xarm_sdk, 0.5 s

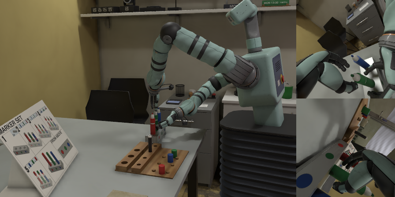R 524 110 67, 90 28 -34, -30 95 0, 44, tips 13 11 104, 20 67 106, 5 68 105. L 533 111 162, 0 0 -100, -65 76 0, 38, tips 13 -14 105, 20 -65 105, 5 -65 105. Base. Camera -231 1541 610, 48 -85 -24, -88 -48 -3
right.set_servo_cartesian([524.3, 109.8, 67.3, 180.0, 69.9, -162.5])
right.set_gripper_position(465)
right.move_thumb(12.7, 11.0, 104.0)
right.move_index(19.6, 67.3, 105.6)
right.move_middle(5.4, 68.1, 105.1)
left.set_servo_cartesian([532.9, 111.2, 162.0, 180.0, 0.0, -139.5])
left.set_gripper_position(403)
left.move_thumb(12.8, -14.0, 104.5)
left.move_index(19.9, -64.9, 105.4)
left.move_middle(5.3, -64.8, 105.5)
base.move(0.0, 0.0, 0.0)

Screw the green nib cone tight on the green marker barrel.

right.set_servo_cartesian([527.3, 110.5, 66.2, 179.8, 69.9, -162.7])
right.set_gripper_position(469)
right.move_thumb(12.8, 11.2, 104.1)
right.move_middle(5.4, 68.9, 104.7)
left.set_servo_cartesian([531.3, 109.5, 120.8, 179.9, 0.0, -139.8])
left.set_gripper_position(402)
left.move_thumb(13.1, -14.2, 104.6)
left.move_middle(5.3, -64.9, 105.4)
base.move(0.0, -0.1, 0.0)
